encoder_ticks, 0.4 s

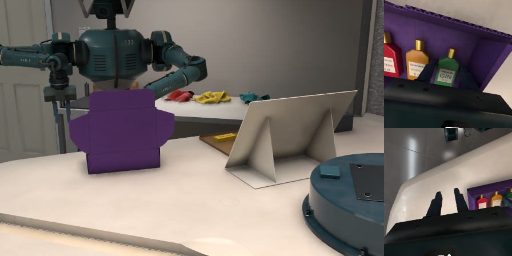R joints 101 61 -101 127 93 -85 66, 360 -224 143, 0 1 -100, 1 100 1, 30. L joints 83 14 -101 75 87 -75 62, 505 36 21, 0 -1 -100, 0 100 -1, 57. Torso joints 432. Base. Camera 2005 -180 542, -93 25 -27, 26 96 -1
3192,2738,895,3487,3107,1083,2797,30,2990,2207,894,2903,3033,1192,2757,57,432,0,0,2048

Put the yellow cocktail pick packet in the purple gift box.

3188,2737,893,3487,3103,1087,2797,30,3065,2244,946,2968,3079,1108,2772,57,435,0,0,2048
